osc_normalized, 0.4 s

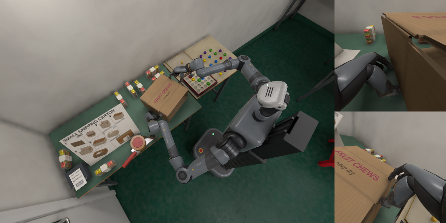R 637 -23 963, 7 31 -95, 96 25 15, 37, tips 21 11 124, 27 85 125, 6 44 75, -13 40 67. L 615 266 812, 4 -57 -82, -99 -15 6, 33, tips 21 -12 123, 26 -79 125, 6 -44 75, -13 -40 67. Base. Camera 208 538 1968, 27 -29 -92, -76 -65 -2

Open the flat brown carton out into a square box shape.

[0.000, 0.000, 0.000, 0.000, 0.000, 0.000, 0.22, -0.013, -0.009, 0.000, 0.000, 0.000, 0.000, 0.000, 0.000, 0.000, 0.000, 0.000, 0.000, 0.000, 0.000, 0.000, 0.000, 0.000, 0.000, 0.20, -0.021, 0.011, 0.006, 0.000, -0.030, 0.001, 0.000, 0.000, 0.000, 0.000, 0.000, 0.000, 0.000, 0.000, 0.000]
